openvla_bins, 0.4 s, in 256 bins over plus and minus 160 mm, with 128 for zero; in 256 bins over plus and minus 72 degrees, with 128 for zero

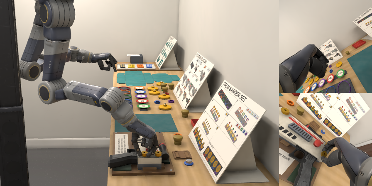R 16 215 1275, -1 96 27, 99 -2 13, 15, tips 15 33 124, 24 65 125, 6 62 124, -10 41 57, -22 41 52. L -132 -122 1880, 64 73 24, -77 62 14, 0, tips 21 -44 80, 17 -48 124, 6 -44 74, -10 -40 66, -22 -39 59. Base. Camera 614, 1 -96 -27

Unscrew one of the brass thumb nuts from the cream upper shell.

128 128 128 128 41 104 2 128 128 128 128 128 128 128 128 128 128 128 128 128 128 128 128 128 127 128 128 128 0 128 128 128 128 128 128 128 128 128 128 128 128 128 128 128 128 128 128
